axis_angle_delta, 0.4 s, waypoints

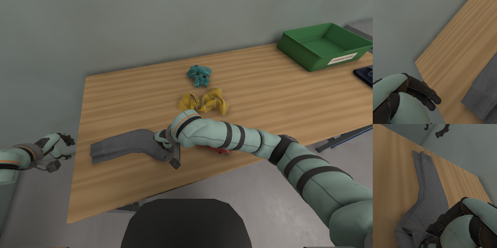R 351 72 71, -3 -6 -100, 51 86 -7, 0, tips 13 29 106, 18 42 105, 5 43 105. L 334 395 92, 9 1 -100, -97 -23 -9, 34, tips 13 -16 104, 18 -63 105, 3 -62 105. Base. Head 0 48. Camera 145 2 536, 55 0 -83, 0 -100 0

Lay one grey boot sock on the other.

right position: 4.2 8.1 6.0; rotation: -0.64 0.27 0.72 19.8; gripper: 0.0; thumb: 0.4 3.3 -1.5; index: -0.3 -2.0 -1.0; middle: -0.1 -0.9 -0.5
left position: 0.0 0.0 0.0; thumb: 0.0 0.0 0.0; index: 0.0 0.0 0.0; middle: 0.0 -0.1 0.0
head: -0.1 0.0
